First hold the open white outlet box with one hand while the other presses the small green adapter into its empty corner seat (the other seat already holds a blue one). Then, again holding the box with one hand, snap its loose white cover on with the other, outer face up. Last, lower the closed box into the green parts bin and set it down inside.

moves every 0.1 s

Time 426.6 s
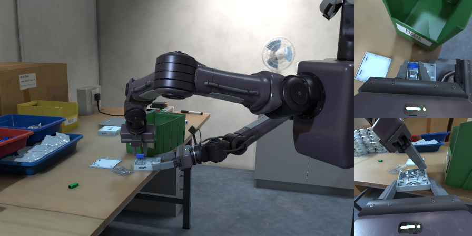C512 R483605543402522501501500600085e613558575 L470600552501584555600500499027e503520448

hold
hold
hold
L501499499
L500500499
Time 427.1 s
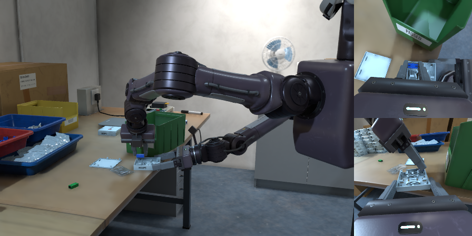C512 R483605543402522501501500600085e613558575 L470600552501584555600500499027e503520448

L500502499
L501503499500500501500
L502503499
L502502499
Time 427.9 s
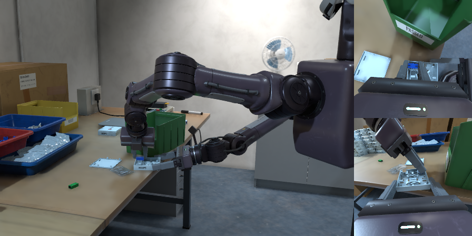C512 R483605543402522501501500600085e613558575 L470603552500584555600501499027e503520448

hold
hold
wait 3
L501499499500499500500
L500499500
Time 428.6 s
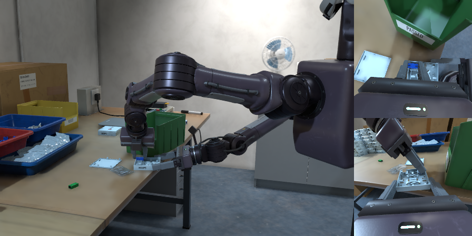C512 R483605543402522501501500600085e613558575 L470603552500584555600500500027e502520448

L500500500
L500501499
L501503498
L501504498
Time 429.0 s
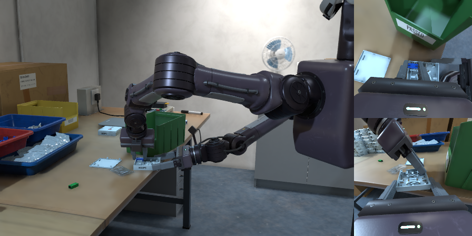C512 R483605543402522501501500600085e613558575 L470604552500584555600500500027e502520449

L501504499
L501506499
hold
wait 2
L501504499
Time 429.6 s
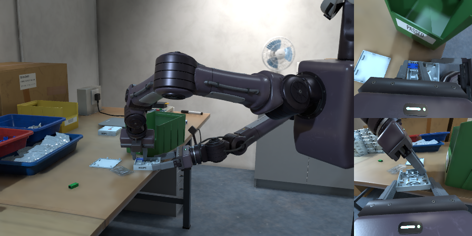C512 R483605543402522501501500600085e613559575 L470604552500583555600500500027e502520449

L501501499
hold
hold
hold
L501499499
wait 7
L501499499500500500510
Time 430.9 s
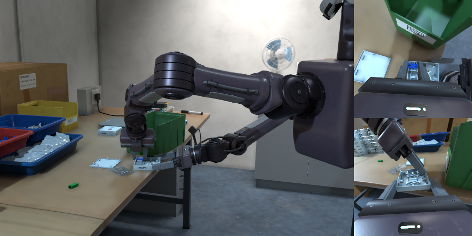C512 R483605543402522501501500600085e613558575 L470604552500584555600500500027e502520449

L501499499500500500507
hold
hold
L502497499
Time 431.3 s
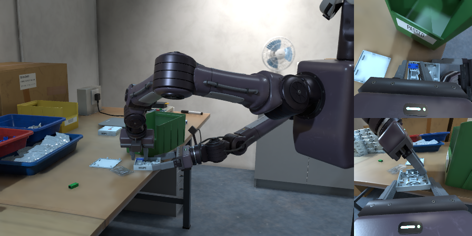C512 R483605543402522501501500600085e613558575 L470604552500584555600500500034e502520449

L502493499
L501489498500499501512
L498482495500497500500
L493479489499495500500
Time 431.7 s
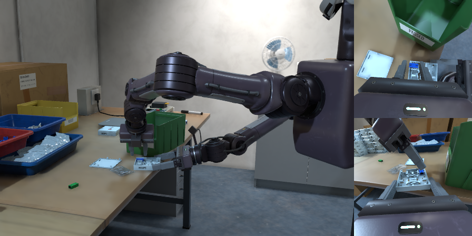C512 R483605543402522501501500600085e613558575 L469598551498584555600500503042e503520447

L485485478498490500500
L479494470497485499500e505509485
L476500465497482498500e508491487
L474502461497480499500
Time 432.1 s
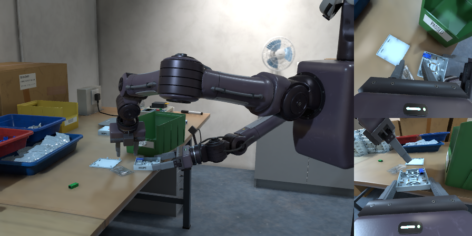C512 R483605543402522501501500600085e613559575 L459596538488586550597499526046e506521441

L473502459497479500500
L472503458498479500500
L471503459499479500500
L471503459499479501500
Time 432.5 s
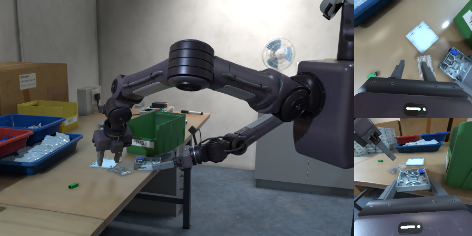C512 R483605543402522501501500600085e613558575 L446598520473587541583499555046e511513436

L471502459500479501500
L471502460501479501500
L472502461501479502500
L474502462501481503500
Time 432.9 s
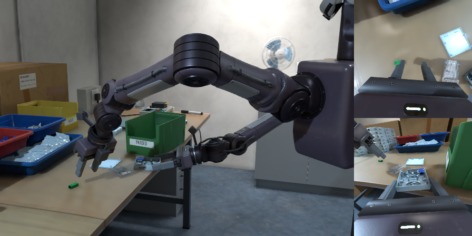C512 R483605543402522501501500600085e613558575 L433599502460586532562500579046e513511434

L480500471501485502500
L487500481501490501500
L495500491501495501500
L499499496
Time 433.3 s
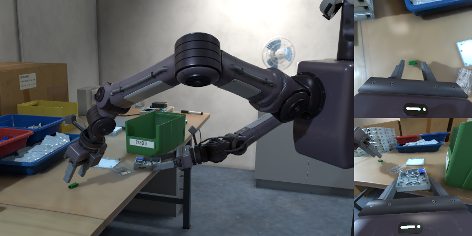C512 R483605543402522501501500600085e613558575 L427600495455585528551499586046e514510433

L501498499
hold
hold
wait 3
L501499501
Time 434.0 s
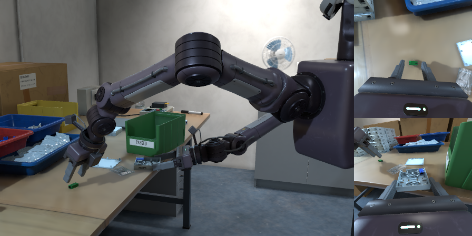C512 R483605543402522501501500600085e613558575 L427600495455585527551500586046e514510433

hold
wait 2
L501500500
L500503501500501500500
L499506502
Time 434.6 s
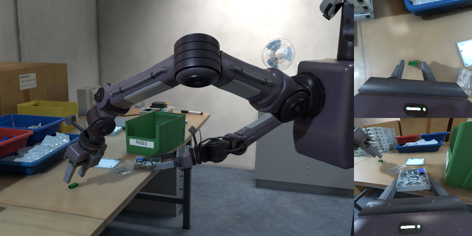C512 R483605543402522501501500600085e613558575 L427601495455585528552500586046e514511433

L498507503499501500500
L498507503
L499507501
L500504501
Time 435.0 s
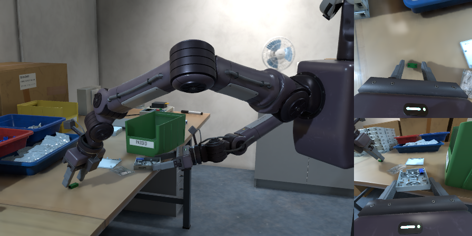C512 R483605543402522501501500600085e613558575 L426605497455585527553500585046e511514435

L500502500
hold
L501499500
L502499500500500500473
hold
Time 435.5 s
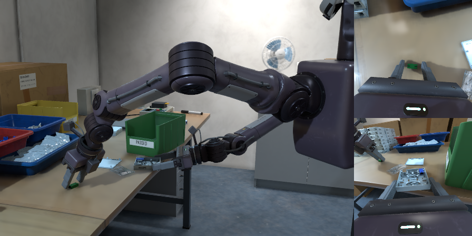C512 R483605543402522501501500600085e613558575 L425605497455585527553500585046e511515435

hold
hold
hold
hold
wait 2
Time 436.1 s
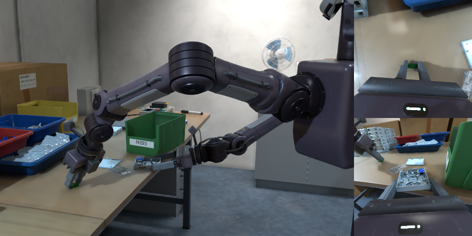C512 R483605543402522501501500600085e613558575 L426606497455585527553500585027e511515435

L501493500
L502487500
L504480502500502500500
L509477506500506500500
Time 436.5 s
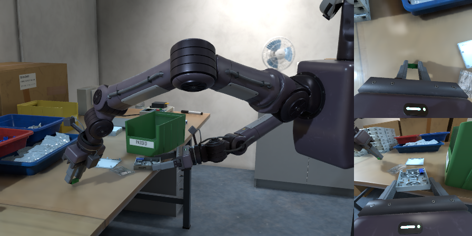C512 R483605543402522501501500600085e613558575 L426601497456585528554500584027e512513434

L519481515498512499500
L530488525497518498500
L537494532498523497500
L541497535499526497500
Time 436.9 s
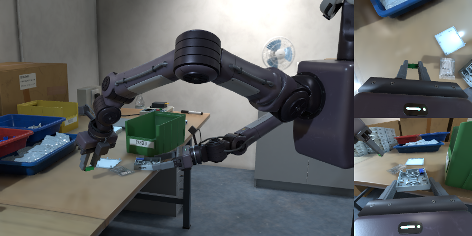C512 R483605543402522501501500600085e613558575 L437595507466587535573501568027e514509434

L542497536499527499500
L543497536500528499500
L543497536501528499500
L542498536503527500500
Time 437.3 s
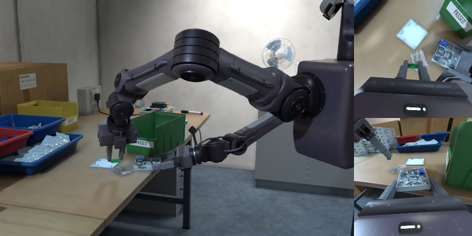C512 R483605543402522501501500600085e613558575 L453594522482588544593500537027e513508436

L538499533504524501500
L534502528503521501500
L523507518502514500500
L513511509502507500500
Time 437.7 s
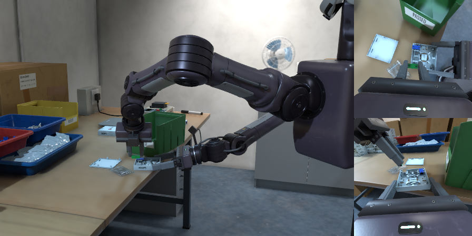C512 R483605543402522501501500600085e613558575 L469596536499586551600500502027e510512439

L505510503501503500500
L502508500
hold
hold
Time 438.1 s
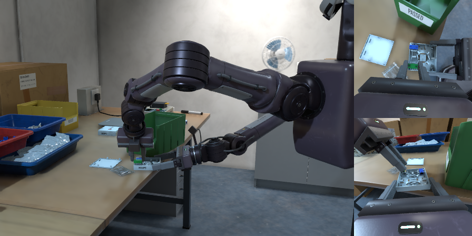C512 R483605543402522501501500600085e613558575 L470600537500585552600500499027e508514440

hold
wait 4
L502500499
L502501500
L502502500501500501500
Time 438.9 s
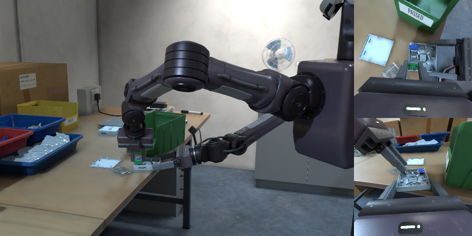C512 R483605543402522501501500600085e613558575 L470600537500585552600500499027e508514440

L502503500
L502503500
L501502499500501500500
L501502499
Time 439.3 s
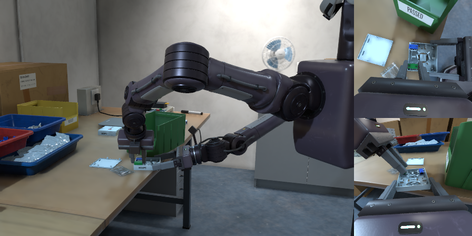C512 R483605543402522501501500600085e613558575 L470602537500585553600501498027e508515439

L501503499500500500500
L501503499
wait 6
L502501499
L502500500
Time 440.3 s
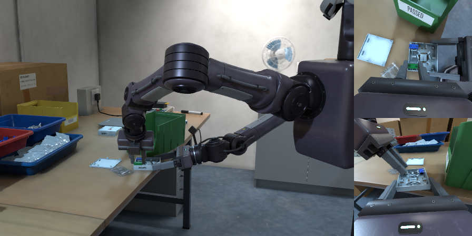C512 R483605543402522501501500600085e613559575 L470602537500585553600501499027e508515440

hold
L502501500
hold
L502502499
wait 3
L502503499
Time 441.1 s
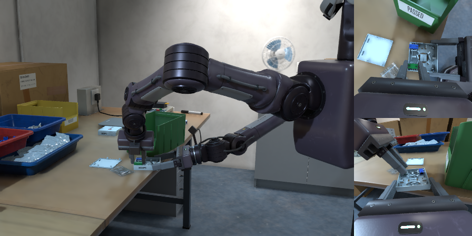C512 R483605543402522502502500600085e613559575 L470602537500585553600501499027e508515440

L502504499
L502504499
L502504499
L502504500
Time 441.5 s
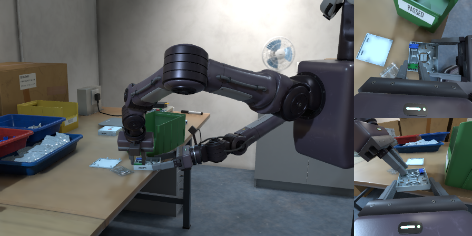C512 R483605543402522502502500600085e613559575 L470603537500585553600501499027e508516440

L502504500
hold
L502503499
hold
hold
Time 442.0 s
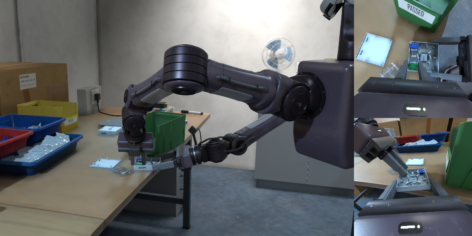C512 R483605543402522502502500600085e613559575 L470604537500585553600501499027e508516440

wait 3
L501503499
hold
L500505499
L501506499
L501507499499500500500
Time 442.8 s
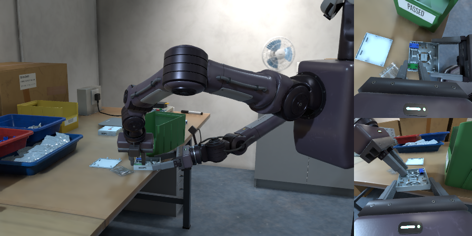C512 R483605543402522502502500600085e613559575 L470604537500585553600501498027e507516440

L501507499
hold
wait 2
L501505499
L501503499
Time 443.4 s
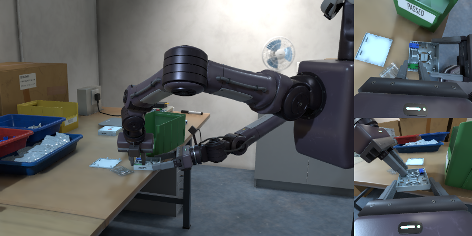C512 R483605543402522502502500600085e613559575 L470604537500585553600501498027e507517440

L501502499
hold
hold
L501499499500500500500
hold
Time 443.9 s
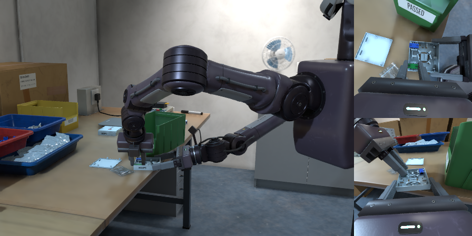C512 R483605543402522502502500600085e613559575 L470604537500585552600501498027e507516440

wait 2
L502499500500500500510
L502499500500500500507
hold
L501499499
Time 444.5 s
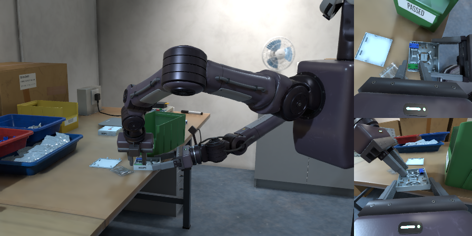C512 R483605543402522501501500600085e613558575 L470604537501585552600501498034e507516440

hold
hold
L502497499
L502494499
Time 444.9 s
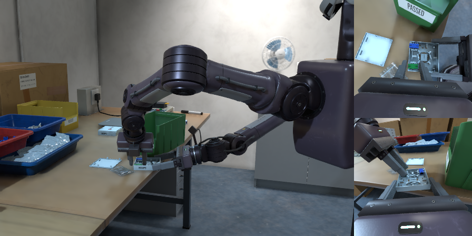C512 R483605543402522501501500600085e613558575 L470604537501585552600500498034e508516440

L500489500
L497482501500501500500
L492480503500502501540
L484488506500504501540
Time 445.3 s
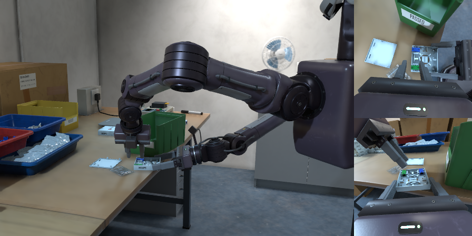C512 R483605543402522501501500600085e613558575 L467597538501585552600501496034e508515440

L478496508499505500540
L474500508499505500540e489494530
L473502509499505500540e492482537
L472502511499506500540
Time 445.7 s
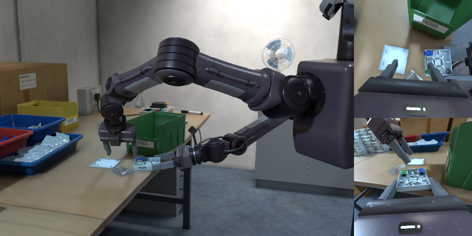C512 R483605543402522501501500600085e613558575 L455597542506586551599500488088e504512452

L470503512499507500527
L470504511500507500500
L478504508500505500500
L487502505500503501500
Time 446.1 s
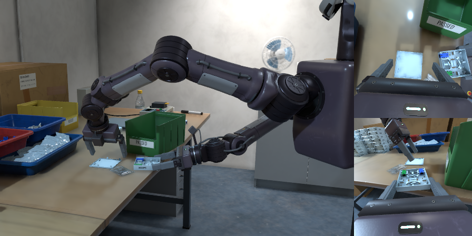C512 R483605543402522501501500600085e613558575 L443599547511586549598500479108e500512469

hold
hold
hold
L501499499
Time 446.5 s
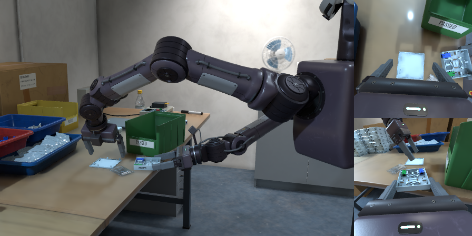C512 R483605543402522501501500600085e613558575 L442599548511586549598501478108e500512470

L501499499
hold
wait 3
L501498499
L501498498
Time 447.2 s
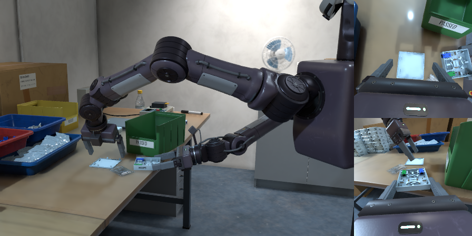C512 R483605543402522501501500600085e613558575 L442599547510586549598501478108e500512470

hold
hold
hold
L501501501
L500504502
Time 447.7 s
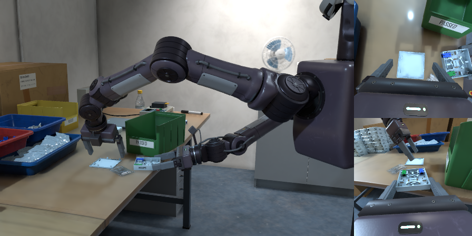C512 R483605543402522501501500600085e613558575 L442599547510586549598501478108e500512471

L500507503
L500509504500500499500
L501510503
L501509503
